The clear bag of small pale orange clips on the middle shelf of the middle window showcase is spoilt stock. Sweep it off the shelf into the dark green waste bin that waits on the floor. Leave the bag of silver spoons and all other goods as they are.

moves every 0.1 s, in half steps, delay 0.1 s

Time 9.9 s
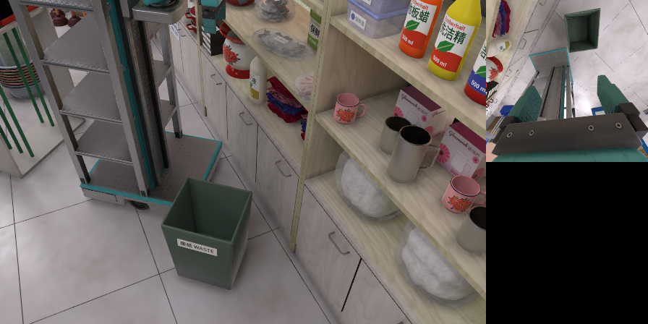C544 R477653572500600500475500403094e439555620

hold
R514506497501502496500
R533514490502506491500
R561528482505512485500
R589540475507518478500
R607550475510522473500
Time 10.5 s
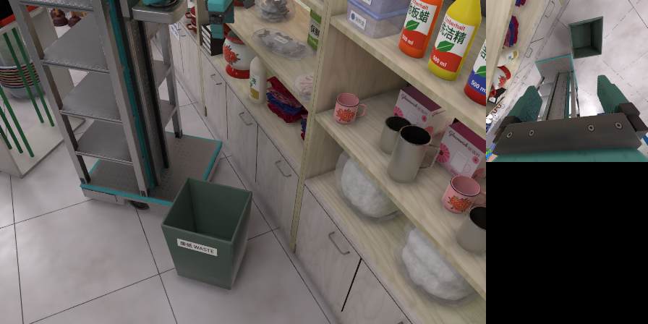C544 R489659568510599503467506406094e445559612

R612554480513526468500
R616558488519528467500
R618558493525530466500
R615556500531532464500
R612556507537534465500
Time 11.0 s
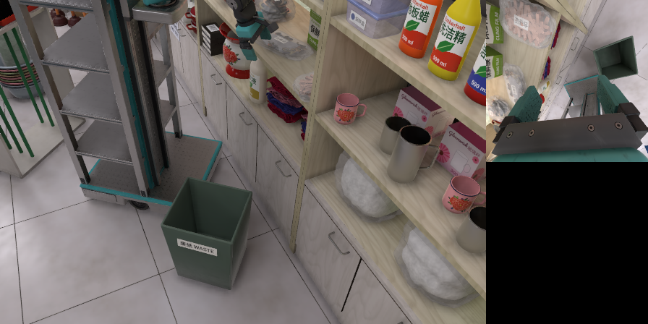C544 R520674565540590515450535421094e460574594

R603554511542534468500
R594550515544534469500
R582544518547532473500
R569536521548528475500
R549526517539522481500
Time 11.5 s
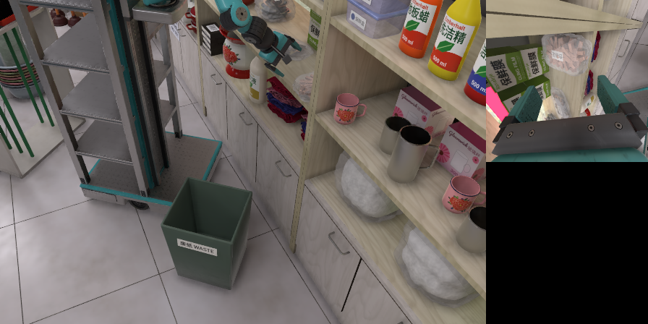C544 R543686570567567531445573459094e470597581

R534520513530516487500
R518510508517508492500
R509504502509504496500
R504500501503502497500
hold
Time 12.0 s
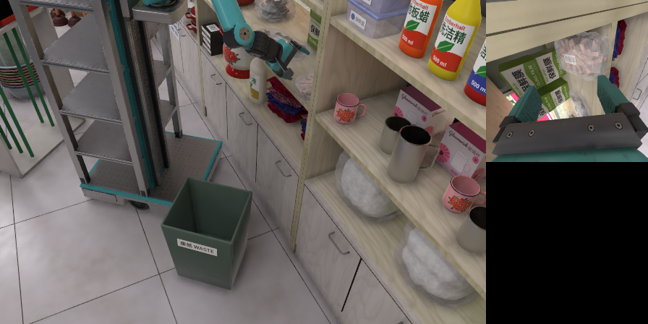C544 R548689571574557535448582476094e472604578

hold
hold
R519504510
R540508522
R566514536
R582518543
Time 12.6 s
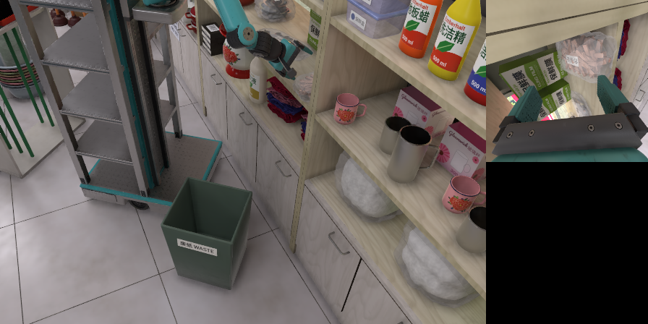C544 R554690574574557535448582476094e478607581

R596520550
R596520550
R588520545
R577526540
R553536527
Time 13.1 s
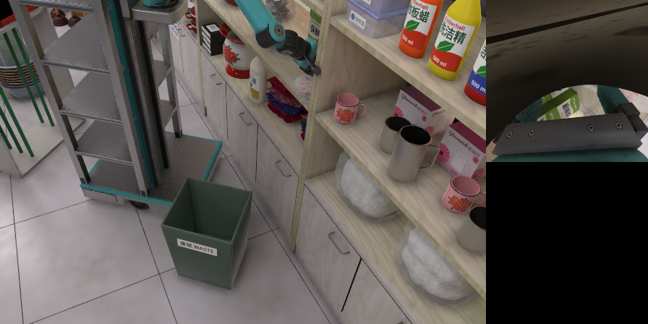C544 R578696587574557535448582476094e491619591

R530548514
R512548506
R503544503
R489532498
R476522495
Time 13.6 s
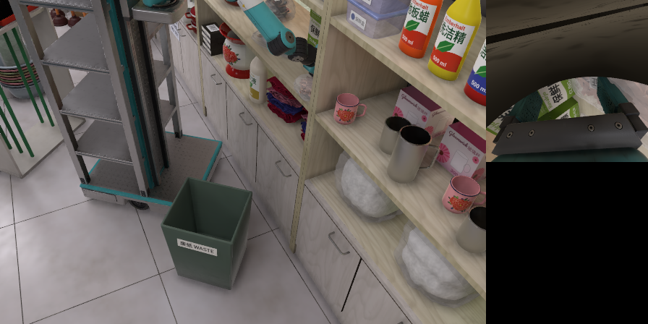C544 R583705590574557535448582475093e494628592

R455518492
R442518487
R441516485
R452512488
R470492495
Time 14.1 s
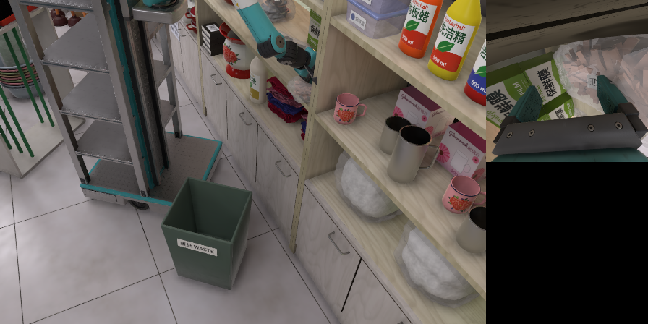C544 R573705587575556535449583475093e489622588

R481470496
R466460485502500500500
R439460469503500495500
R416472456504500491500
R405486454506500488500
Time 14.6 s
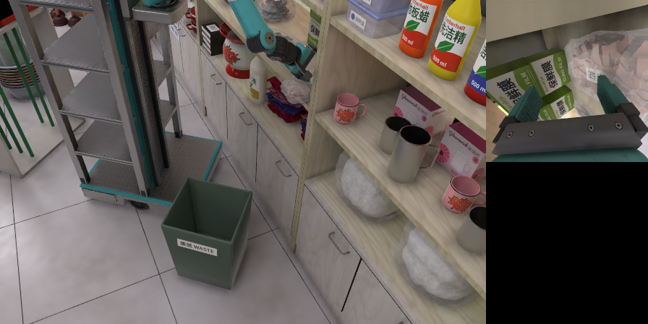C544 R562697582576555535451584477094e481613582

R398496450506500488500
R400500451506498488500
R414526458506498488500
R436556470506500488500
R465582483506500490500
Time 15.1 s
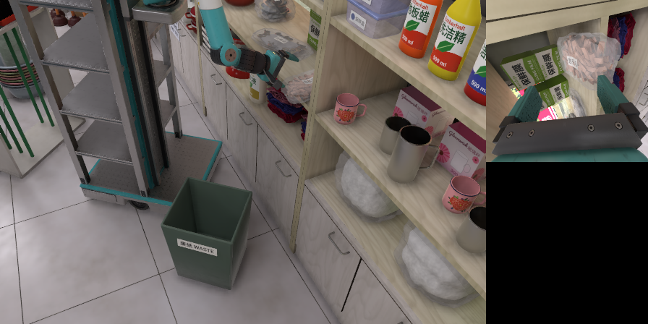C544 R538700570581544538460590481094e466619568

R487590495504500491500
R500578500503500493500
R500556500
R500532500501500498500
R500516500
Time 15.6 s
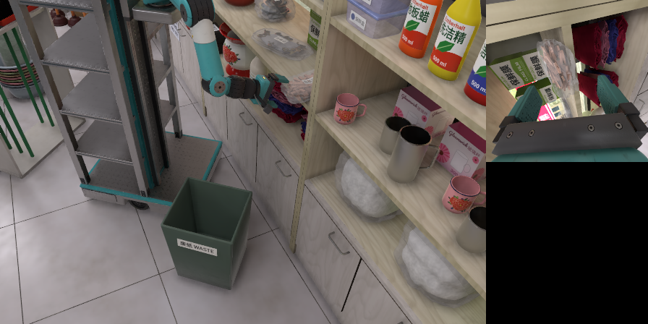C544 R535718569584538539466592484094e464640565

hold
hold
hold
R521500512
R542500521
R556502528
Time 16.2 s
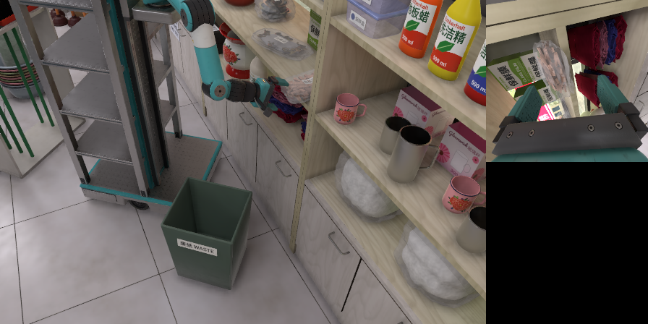C544 R538720570584537539466593484094e467641566

R558500528500500500480
R558500528
R548498522
R525498513
R507500504
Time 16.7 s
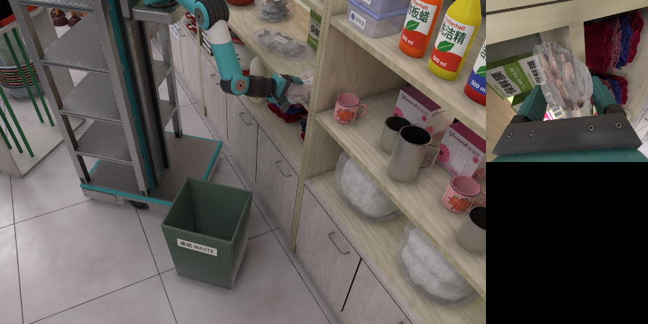C544 R552720577584537540466593484074e476642572

R500500500
R500500500500500500460
R500500498500500500460
R500500500500500500490
R498502500500500500490
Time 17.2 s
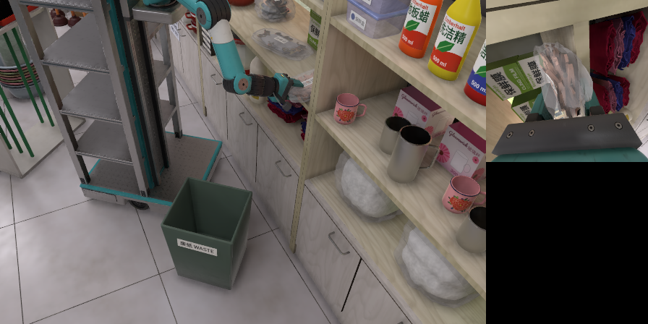C544 R552720577584537540466593484040e476642572

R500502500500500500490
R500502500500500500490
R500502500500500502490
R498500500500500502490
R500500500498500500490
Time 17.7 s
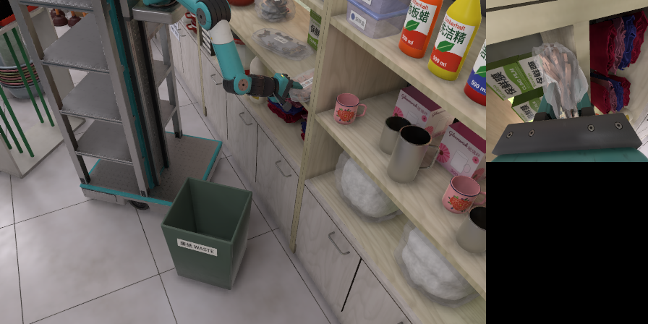C544 R552720577584537540466593485025e476642572

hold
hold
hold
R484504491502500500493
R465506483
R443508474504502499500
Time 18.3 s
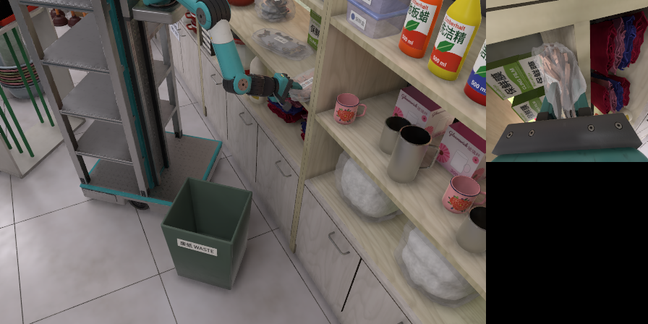C544 R550720576584536540467593485022e474643571

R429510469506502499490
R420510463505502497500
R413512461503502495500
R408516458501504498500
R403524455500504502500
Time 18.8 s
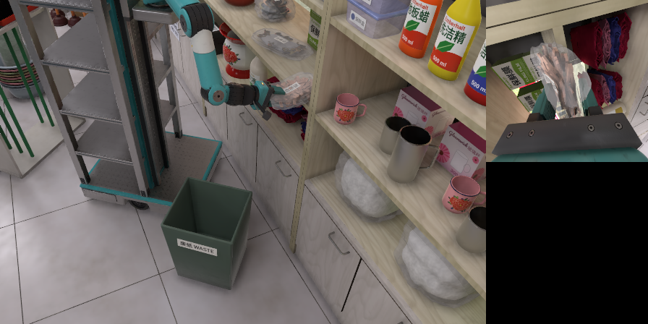C544 R530722567586532539470595489040e457647562

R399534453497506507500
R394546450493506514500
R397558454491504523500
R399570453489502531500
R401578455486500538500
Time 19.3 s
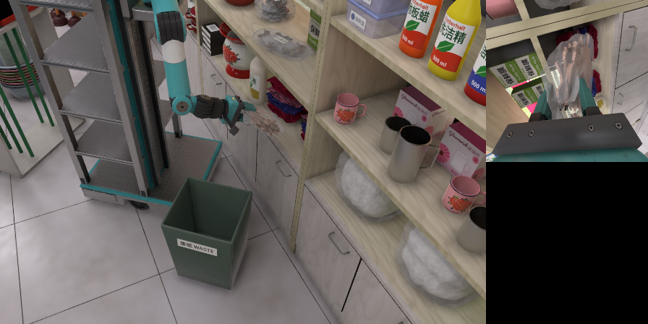C544 R503734554583545533458590486023e438649556

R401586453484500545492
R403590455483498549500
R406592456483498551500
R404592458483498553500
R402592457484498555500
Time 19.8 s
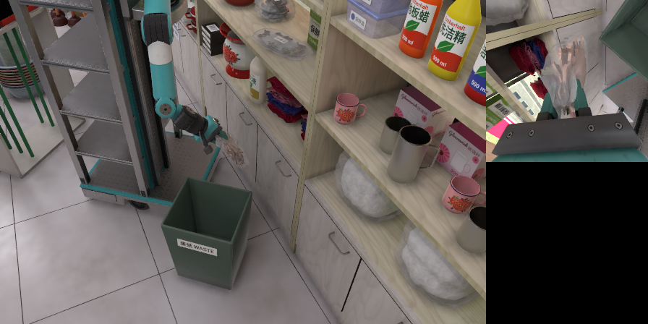C544 R477758542557578525426562474021e433650555

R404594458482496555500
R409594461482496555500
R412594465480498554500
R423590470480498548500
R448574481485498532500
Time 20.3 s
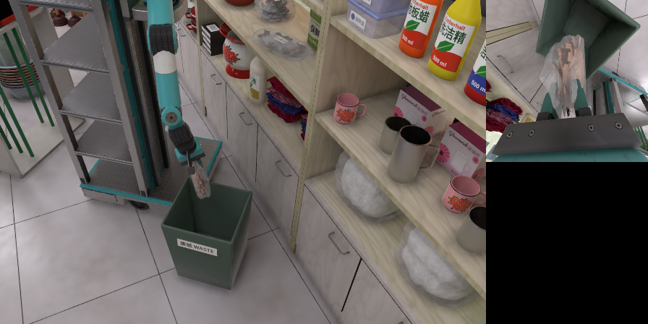C544 R452783533513598512407517466021e437665559

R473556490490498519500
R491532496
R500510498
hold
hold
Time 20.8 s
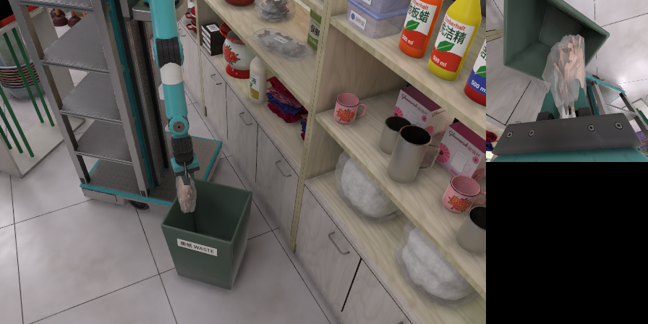C544 R446793531501600506407503465021e438673563

hold
hold
R508502506499490502500
R516506515497480503500
R525510527493468506500
R530512534491458506500
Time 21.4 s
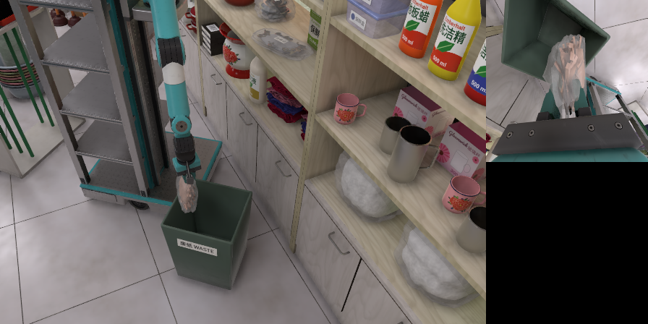C544 R449794533499600505411501455021e442673563

R533514536489454507500
R533514537490452509500
R535514537490452509500
R533512536492454508500
R527510529493462506500
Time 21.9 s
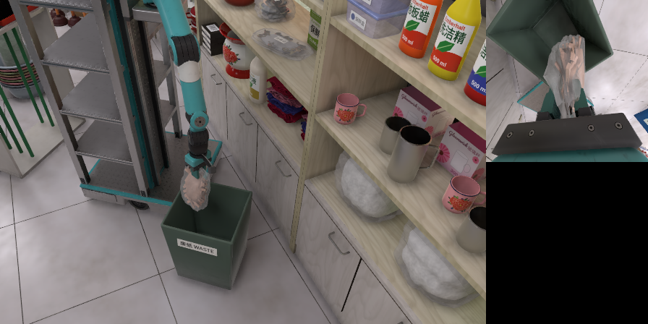C544 R457797542493600493438490422021e455673568

R519506520495474503500
R511504512496486501500
hold
hold
hold
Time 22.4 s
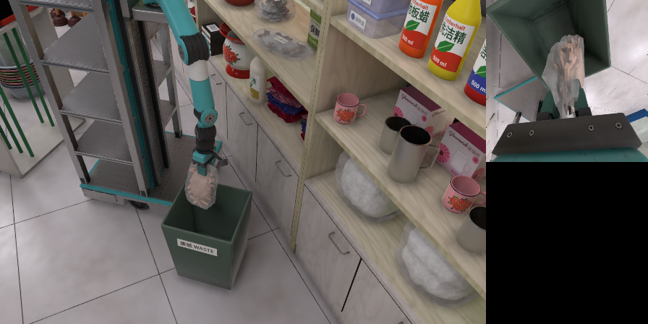C544 R461799546492599489452486413021e458674570

hold
R500502500
R500510500e500510500
R500518500e502518500
R500524500e502524500
R500526500e502528500
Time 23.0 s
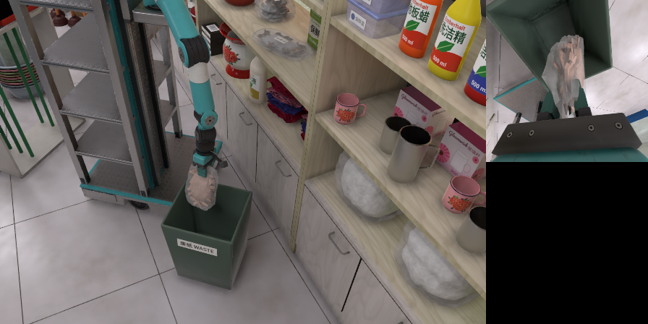C544 R461802546492599489452486414021e458677570

R500536500e500536500
R500542500e500542500
R500548500e500548502
R500552500e499554504
R500550500e499552504
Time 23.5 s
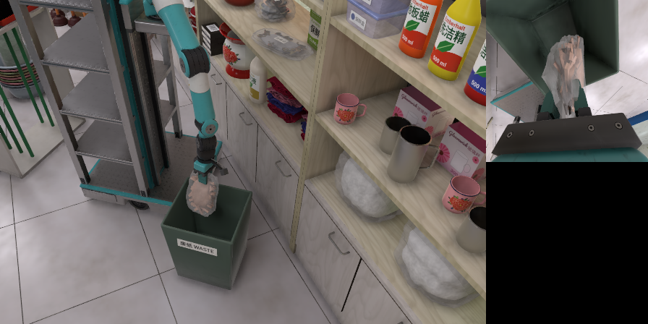C544 R461814546492599489452486414021e458689570

R500542500e500544502
R500536498e502536500
R500538500e502538500
R500540500e502540500
R500542500e502544500
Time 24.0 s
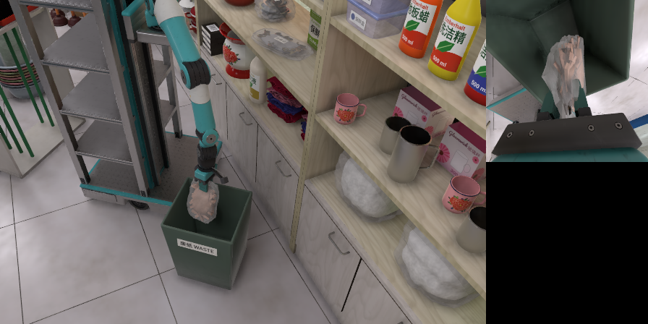C544 R461826546492599489452486414021e458701571

R500542500e500542500
R500540500e502540500
R500540500e502542500
R500540500e502542500
R500540502e502540500
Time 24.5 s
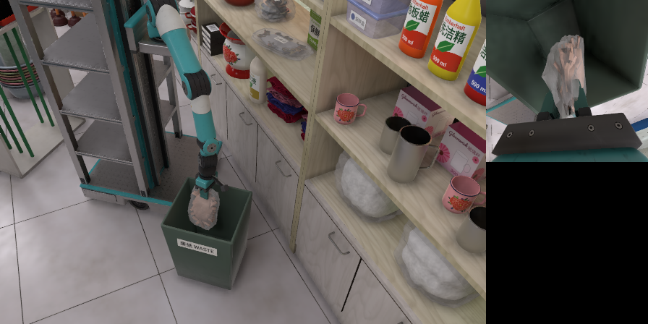C544 R461837546492599489452486414021e458712571

R500542500e500542500
R500542500e500544500
R500540500e500540500
R500540500e502540500
R500542500e500542500
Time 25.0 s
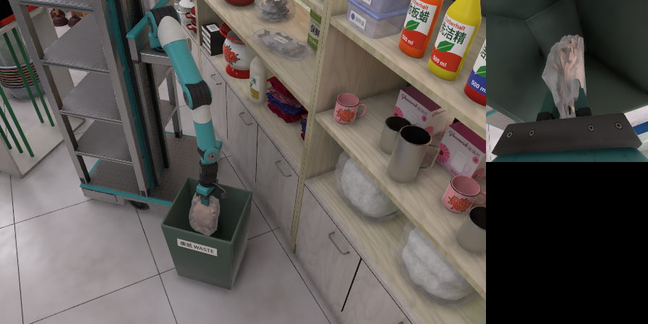C544 R461849546492599489452486414021e458724571

R500542500e500542500
R500542500e502542500
R500542500e502542500
R500542500e502542500
R500542500e500544500
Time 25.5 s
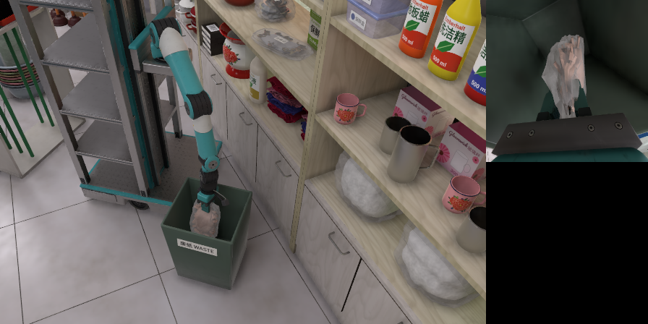C544 R461860546492599489452486414021e458735570

R500540500e500540500
R500542500e500542502
R500540500e500540500
R500540500e502540500
R500540500e502542500
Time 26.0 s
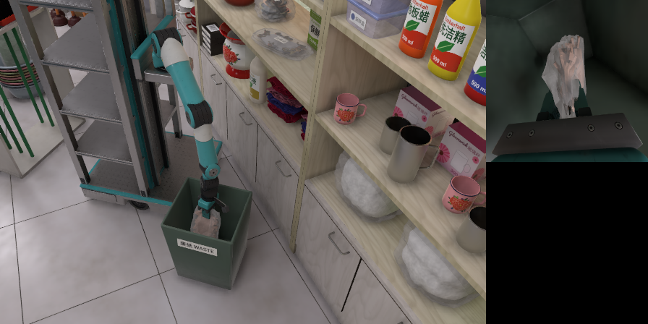C544 R461871546492599489452486414021e458746571

R500540500e500542500
R500538500e502538500
R500540500e502540500
R500542500e502542500
R499544502e500544500
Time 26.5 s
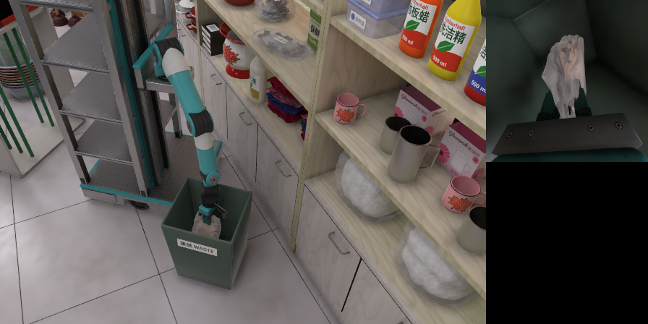C544 R461882546492599489452486414021e458757570

R500542500e500544500
R500540500e500540500
R500540500e502540500
R500538500e501538498
R500534500e503534497
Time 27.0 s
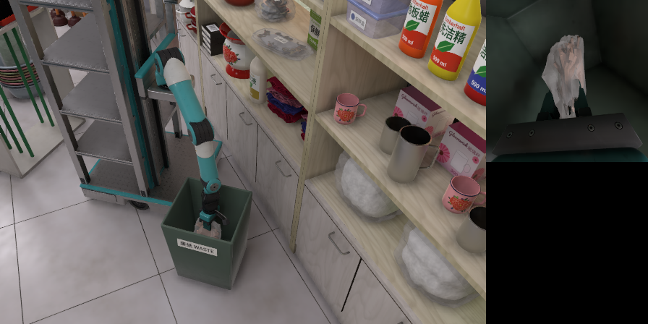C544 R461893546492599489452486414021e458768570

R500530500e503528495
R500522500e503522497
R500514500e502516500
R500508500e502510501
hold
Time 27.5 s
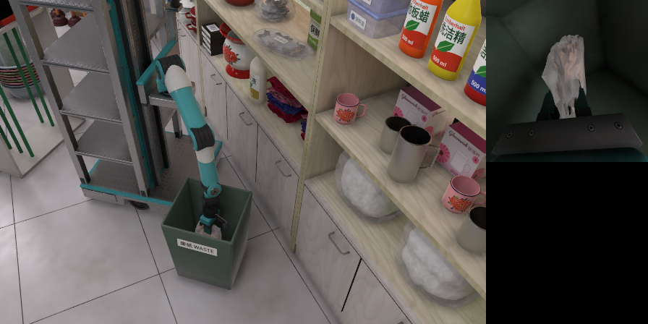C544 R461899546492599488452486414021e458773570

hold
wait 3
R500508500e500510500
R500522500e500524500
R500534500e500534500
R500534500e502534500
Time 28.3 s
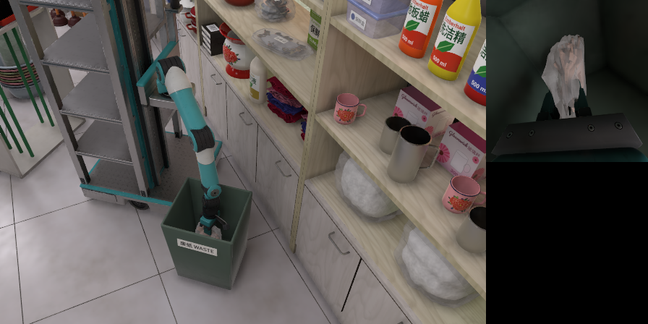C544 R461902546492599489452486414021e458778570

R500526500e502526500
hold
hold
hold
hold
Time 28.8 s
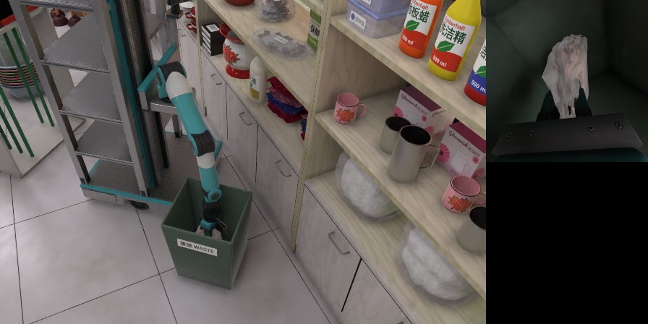C544 R461906546492599488452486414021e459781570

R500500500500500500515
R500498500500500500533
R500496500
R498496500502500500515
R500494500
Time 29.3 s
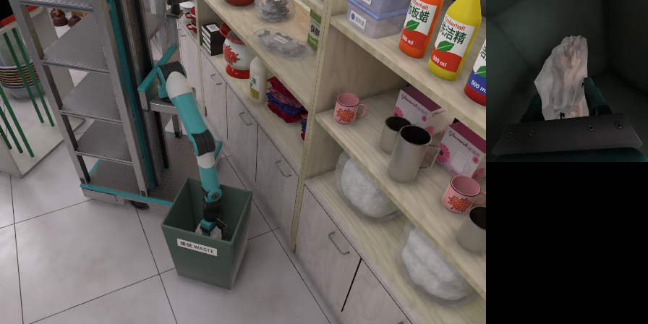C544 R461905546492599489452486414068e459780569

R500494500
R500484502500500502500
R501472504503500503500
R503456505507500503500
R501444506507502503500
